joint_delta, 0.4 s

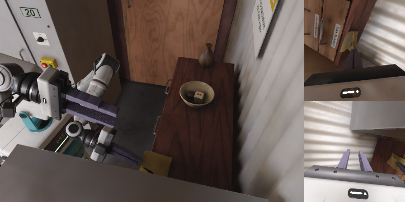R joints 159 14 -96 54 -82 76 -54, 516 -76 409, 94 16 -29, -29 -5 -96, 36. L joints 140 11 -104 113 -117 87 -130, 520 8 60, 95 7 -30, 22 55 81, 2. Torso joints 354. Camera 752 -355 836, -29 62 -73, 91 40 -2

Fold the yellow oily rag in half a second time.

L491438501365661494163498
